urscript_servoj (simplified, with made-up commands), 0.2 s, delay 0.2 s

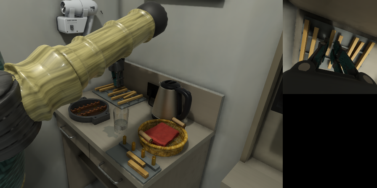R joints 108 6 57 75 108 64 -105, 870 105 69, 14 -4 -99, -24 -97 0, 16. Torso joints 549. Base. Camera -60 -589 528, 79 45 -42, 51 -86 5
servoj([1.8765, 0.1085, 0.9948, 1.3084, 1.8872, 1.1231, -1.8296])
rq_move(219)
set_torso([0.549])
set_base([0.000, 0.000, 0.0000])

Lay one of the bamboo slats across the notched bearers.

servoj([1.8539, 0.1013, 0.9820, 1.3004, 1.8658, 1.0986, -1.8199])
set_base([0.000, 0.000, 0.0004])
